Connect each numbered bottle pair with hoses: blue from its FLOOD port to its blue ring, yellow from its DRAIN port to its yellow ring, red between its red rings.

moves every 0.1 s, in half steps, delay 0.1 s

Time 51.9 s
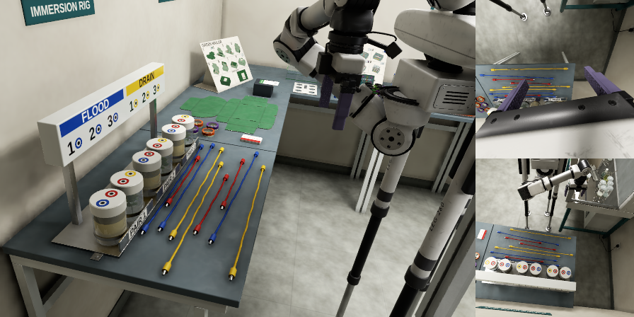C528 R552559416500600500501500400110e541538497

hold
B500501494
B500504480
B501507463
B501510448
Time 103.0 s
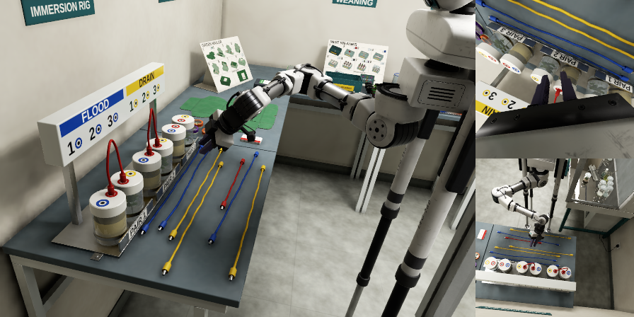C528 R484622492449578536523552418022e563575547

R576536566537464437500
R564546579533462436500
R557550588527462434500
R553552593522462433500e525480509
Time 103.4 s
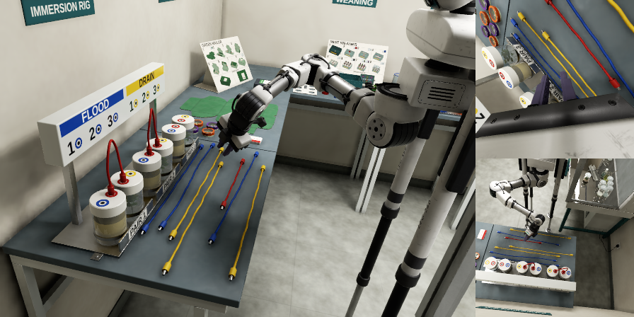C528 R499630506475585547566550444022e569567549

R551552593516462434500e521486508
R549554589513464438500e517492506
R542556582508470447500
R535558574507478459500
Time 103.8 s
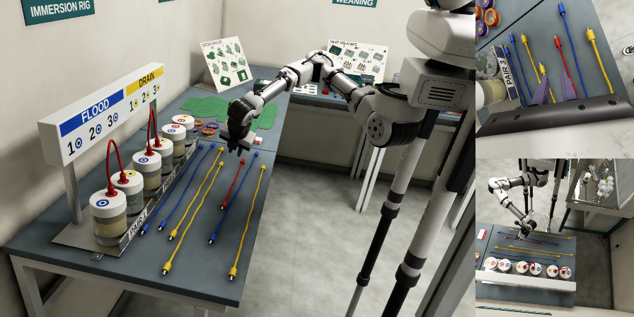C528 R510641525502585553594517469022e574564551

R525554560503486473500
R517546544502492484500
R509534529
R504524518500498498500
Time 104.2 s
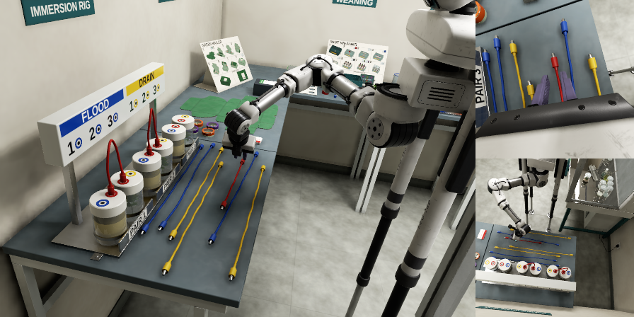C528 R515651537513582555598500478022e576568553

R501512508
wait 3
R500500500
hold
hold
R503504508
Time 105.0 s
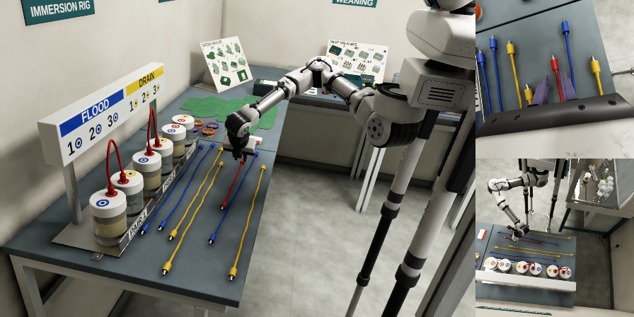C528 R515654538512582555598500479022e576570553

R506508515
R509516523502500502500
R509520527e511502505
R507522525
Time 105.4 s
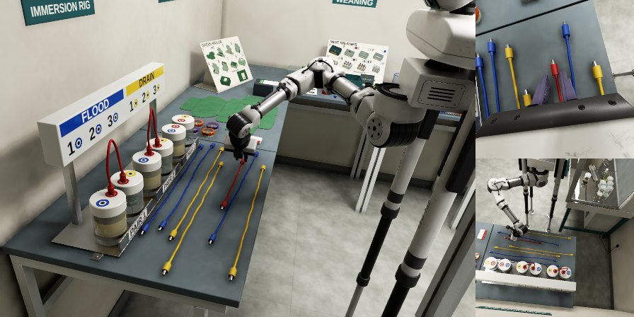C528 R517656542512582556598500479022e578570554

R504520520
R503518512
R503512508
R500504504
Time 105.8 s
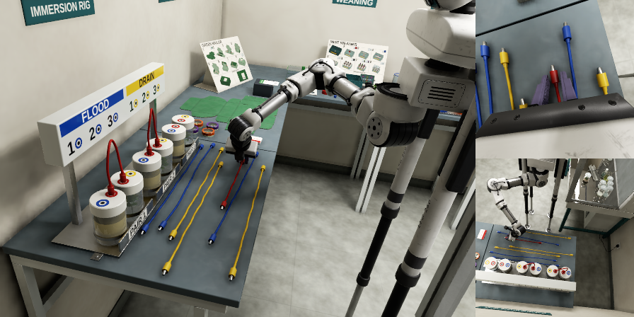C528 R518660546512582556598500479022e580572555

hold
hold
hold
R500500500500500500477
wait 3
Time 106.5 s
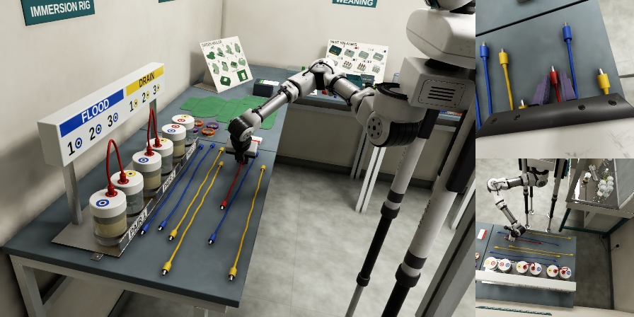C528 R518660546512582556598500479015e580572555

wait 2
R500498500
R498490500500500502500
R496480500501500506500
R490464503498502516500
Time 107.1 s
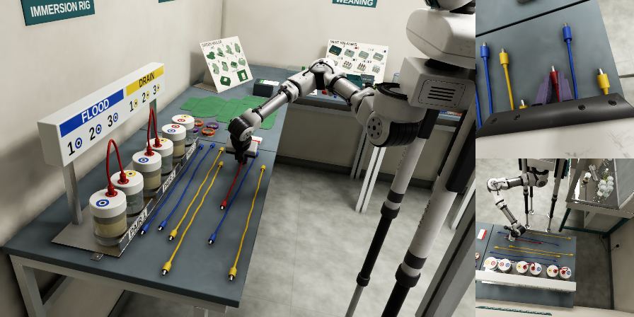C528 R518659546511582556598501479013e580571555

R484448504497504529500
R475434507493506545500
R465426510491508557500e582476517
R457420513486510568500
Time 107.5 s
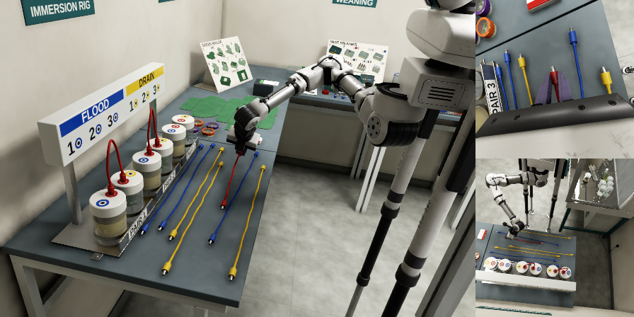C528 R514650547496584554595520476013e589567557

R455418511482510575500
R455416509477508577500
R455416509471506576500
R455414509466504574500e595576503
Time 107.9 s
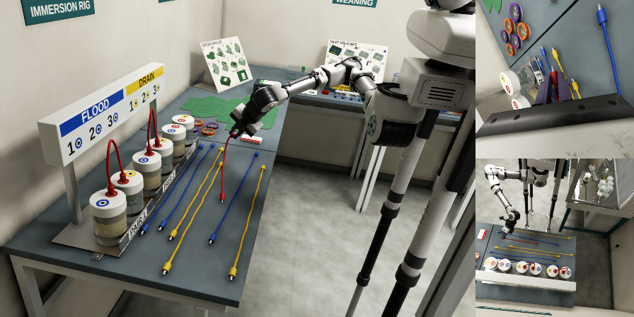C528 R505633549457578545571560465013e610570561

R455416509462502571500e582586498
R455420509457498567500
R453430511453494566500
R445448514448492558500
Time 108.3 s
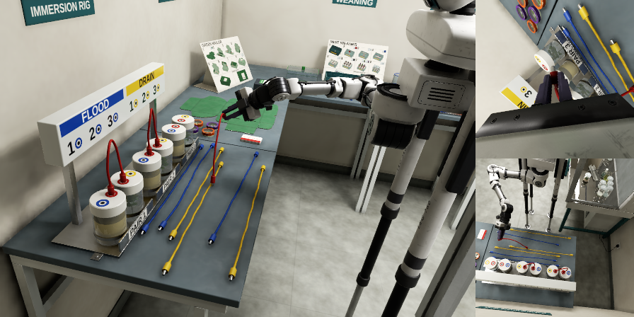C528 R495615550422556528535575444013e627587560

R438470517443490549500
R430494520441492531500e463542496
R424514523441494511500e443492509
R424528525442496485500e421454517
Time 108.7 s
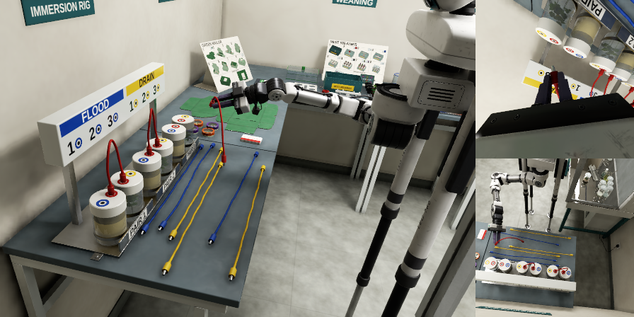C528 R482607554406533505515556418013e627604558

R427534527444498468500e407450515
R430534522451500461500
R438536517461502462500
R449534512475502473500
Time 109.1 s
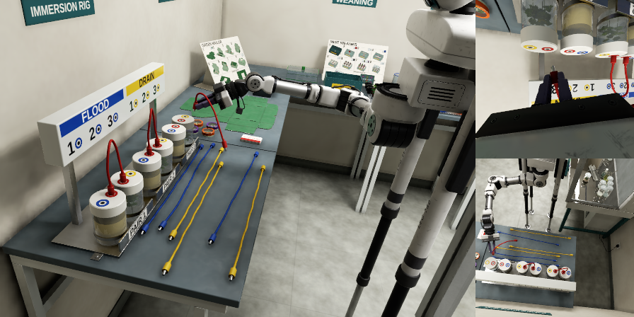C528 R467614559413547488522516404013e608596561

R461530511484502482500
R473524507
R483516506
R492508503
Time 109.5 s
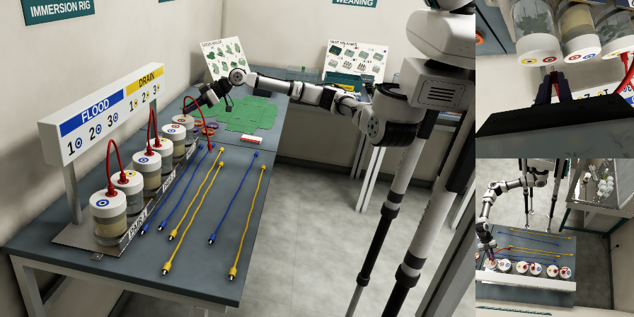C528 R458620562420557482522500402013e594595559

hold
hold
hold
hold
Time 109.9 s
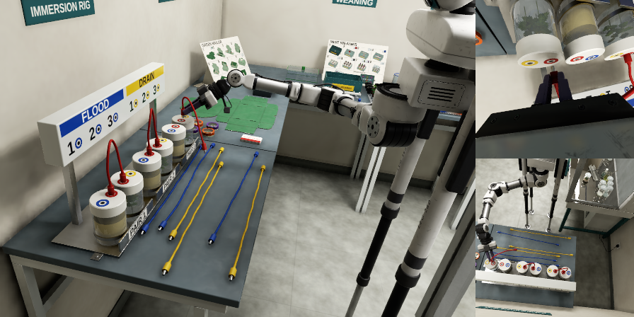C528 R457621562420557482522500402013e593596559

hold
hold
hold
hold
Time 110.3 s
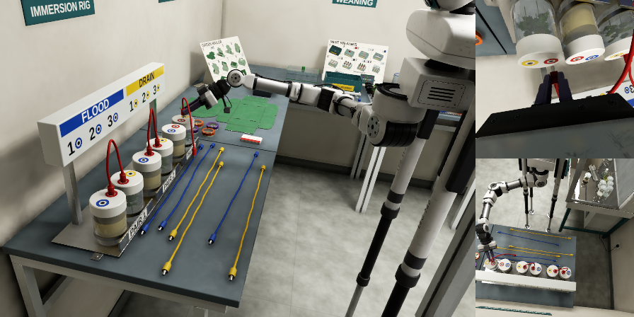C528 R457621562420557482522500402013e593596559

hold
hold
R496502500
R492504501498500500500
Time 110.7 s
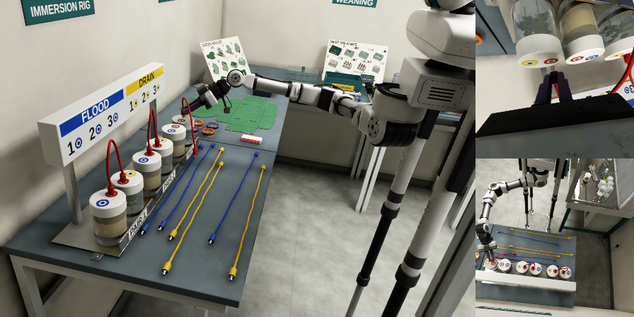C528 R457621562420557482522500402013e593596559

R492506501
R494508501e494498499
R498510500
R500512500
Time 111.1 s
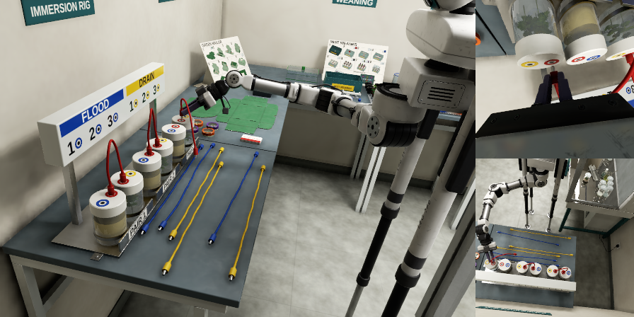C528 R455622562420557482522499402013e591596558

R500516500
R500518500
R500524500500500496500
R500536500501500492500
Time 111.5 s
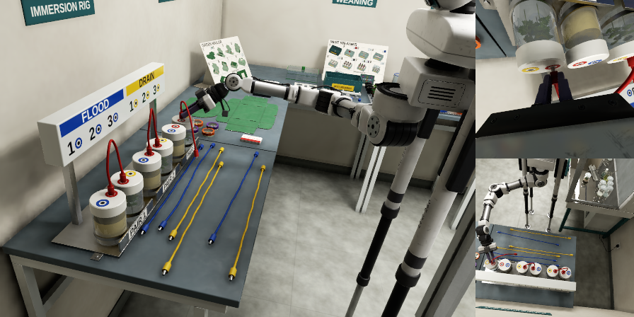C528 R455624562420557482522499402013e592598558

R498546498501500490500
R498554498503500488500
R498560498502500484500e484494498
R498564498
